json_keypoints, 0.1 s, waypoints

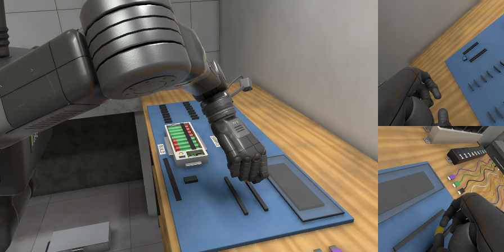R 534 -187 47, -2 3 -100, 43 -90 -4, 5, tips 18 32 106, 18 59 108, 6 44 67, -10 41 60, -22 40 55. L 459 458 164, 0 0 -100, -100 4 0, 8, tips 17 -30 106, 18 -64 108, 7 -43 74, -9 -40 66, -22 -39 59. Base. Camera 330 -665 407, 17 90 -41, 98 -21 -5
{"right": {"points": [535.9, -191.5, 167.4, 528.8, -176.3, 48.0, 539.4, -198.5, 47.0], "thumb": [18.0, 32.0, 106.5], "index": [18.2, 59.0, 107.8], "middle": [6.5, 44.2, 67.1], "ring": [-10.3, 41.3, 60.1], "little": [-21.7, 40.4, 54.5]}, "left": {"points": [459.3, 457.7, 283.5, 444.7, 458.2, 163.6, 472.7, 457.1, 163.5], "thumb": [17.5, -30.4, 106.3], "index": [17.7, -63.6, 107.7], "middle": [6.7, -43.3, 74.0], "ring": [-9.5, -40.2, 66.0], "little": [-21.7, -39.0, 59.2]}, "base": [0.0, 0.0, 0.000]}

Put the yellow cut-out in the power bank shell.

{"right": {"points": [515.1, -160.6, 167.6, 503.4, -144.6, 48.8, 517.4, -161.4, 47.1], "thumb": [17.9, 33.7, 104.8], "index": [18.5, 57.1, 106.7], "middle": [6.5, 44.3, 67.1], "ring": [-9.6, 40.6, 60.5], "little": [-21.2, 40.1, 54.7]}, "left": {"points": [459.3, 457.0, 284.0, 444.7, 457.6, 164.1, 472.7, 456.5, 163.9], "thumb": [17.5, -30.2, 106.4], "index": [17.9, -62.6, 107.5], "middle": [6.7, -43.5, 73.4], "ring": [-9.5, -40.2, 66.2], "little": [-21.5, -39.3, 58.5]}, "base": [-0.1, 0.1, 0.000]}
